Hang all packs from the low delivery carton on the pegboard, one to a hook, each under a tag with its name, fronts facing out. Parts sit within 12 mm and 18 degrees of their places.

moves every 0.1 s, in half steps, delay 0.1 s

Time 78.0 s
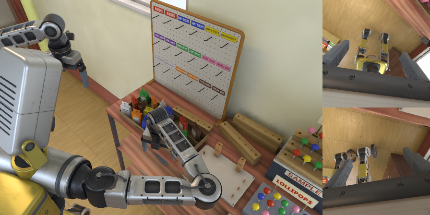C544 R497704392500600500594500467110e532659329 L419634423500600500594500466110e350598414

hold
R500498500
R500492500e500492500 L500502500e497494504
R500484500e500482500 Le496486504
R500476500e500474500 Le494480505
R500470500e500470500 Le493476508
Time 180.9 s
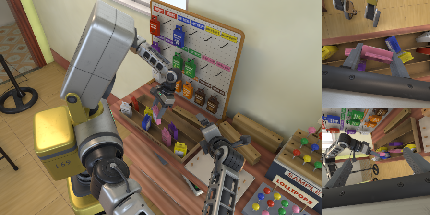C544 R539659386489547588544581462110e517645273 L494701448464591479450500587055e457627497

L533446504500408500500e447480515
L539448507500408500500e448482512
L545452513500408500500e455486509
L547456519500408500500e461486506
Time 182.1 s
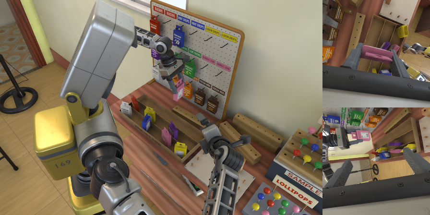C544 R539658386489547588544581462110e517645273 L523676462536591478447501415055e437616500

L550494551500406500500
L546498553499406498500e548484480
L545500554499406498500
L546504555499406498500
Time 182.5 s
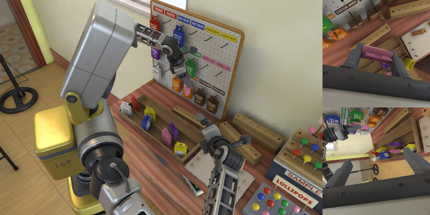C544 R539659386489547588544581462110e517645273 L535675474542591509521500402055e448611496

L547504559500412500500
L546506555500436500500
L538506546500464500500e544502476
L522504527499484498500
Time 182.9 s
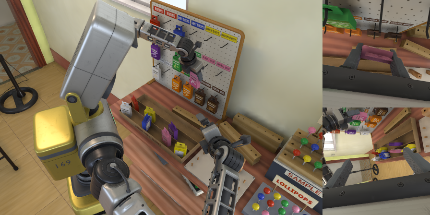C544 R539659386489547588544581462110e517645273 L544675485531591528567500426055e459611490

hold
L500500500
hold
L501500502
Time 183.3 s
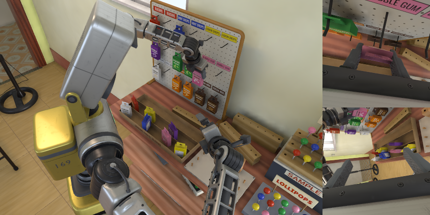C544 R539658386489547588544581462110e517645273 L547676488530590530572499430055e462611489

L509504509
L518508518
L524512521502500499500
L524512521
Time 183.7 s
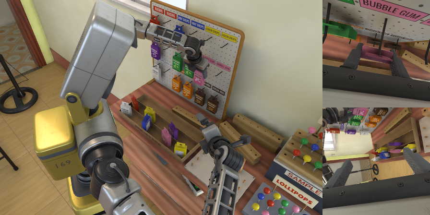C544 R539659386489547588544581462110e517645273 L549677491530590530572499431055e463612488

L522512522
L520510521
L513506513
hold
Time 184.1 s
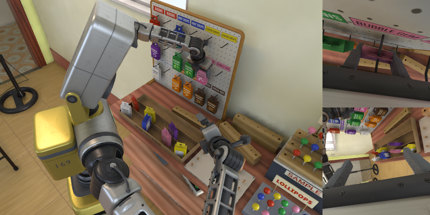C544 R539659386489547588544581462110e517645273 L554680495530590531572500431055e467615487

hold
hold
L500500500500500500511
hold
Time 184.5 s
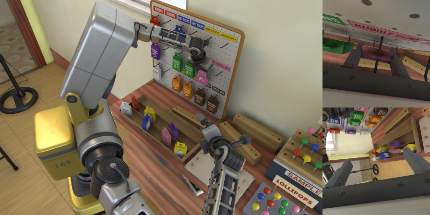C544 R539658386489547588544581462110e517645273 L554680495530590531572500430056e467616487

hold
hold
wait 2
L483508484500500500503
L467520465500502500500e478504518
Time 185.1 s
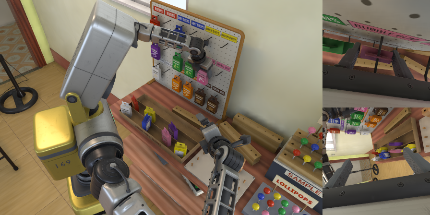C544 R539659386489547588544581462110e517645273 L553680494530590531572500430069e467615487

L446534442502504499500
L431546420500508500500
L423552409500512500500
L423554404499514503500
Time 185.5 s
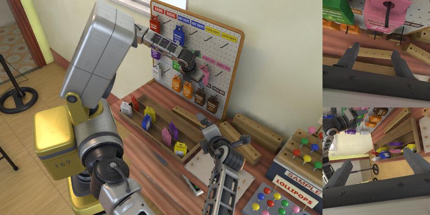C544 R539659386489547588544581462110e517645273 L542688481532590530569500427069e462616491

L423556404499514503500e497504504
L424560406499514503500e504520504
L425560403498516501500e512538505
L426560405498516501500e525540496
